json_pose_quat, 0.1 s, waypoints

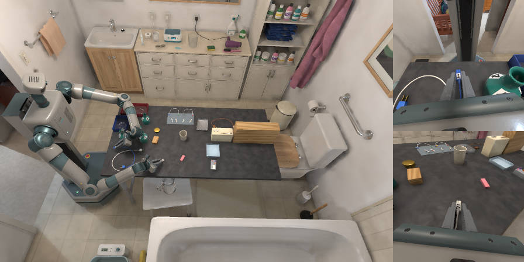R 783 -179 19, 53 55 -65, 73 -69 0, 17. L 418 -44 40, -74 -8 -67, -12 99 0, 17. Base. Camera 971 -1026 1592, 6 59 -81, 100 -5 4
{"right": {"position": [0.783, -0.179, 0.019], "rotation": [0.166, -0.833, -0.358, -0.387], "gripper": 0.017}, "left": {"position": [0.418, -0.044, 0.040], "rotation": [0.407, 0.054, -0.912, 0.022], "gripper": 0.017}, "base": [0.000, 0.000, 0.000]}

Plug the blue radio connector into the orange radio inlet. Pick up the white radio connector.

{"right": {"position": [0.784, -0.179, 0.019], "rotation": [0.168, -0.832, -0.357, -0.390], "gripper": 0.000}, "left": {"position": [0.421, -0.053, 0.072], "rotation": [0.407, 0.049, -0.912, 0.021], "gripper": 0.000}, "base": [0.000, 0.001, 0.000]}
